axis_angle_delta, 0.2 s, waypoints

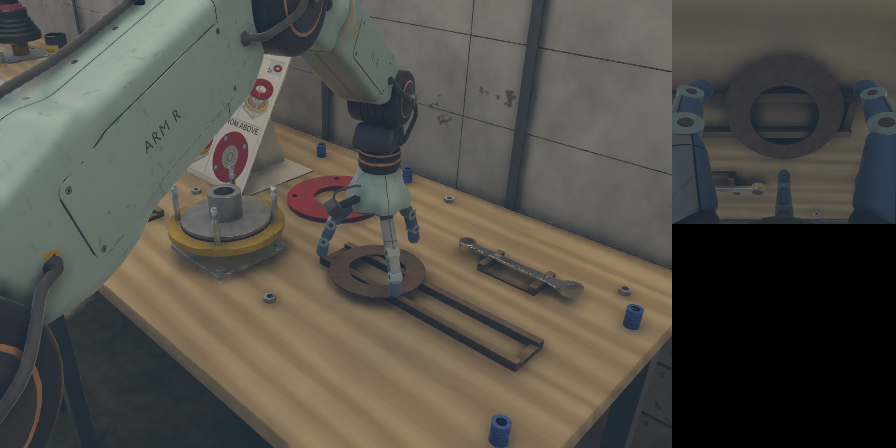R 629 -16 40, 0 0 -100, 79 61 0, 142, tips 0 -86 144, 74 43 144, -75 43 143. Base. Camera -141 -288 544, 80 35 -48, 40 -92 0

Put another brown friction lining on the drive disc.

position: 0.0 0.0 -2.2; rotation: -0.13 -0.99 -0.03 0.1; thumb: 0.0 -0.1 0.0; index: 0.1 0.0 -0.1; middle: 0.0 0.0 0.0
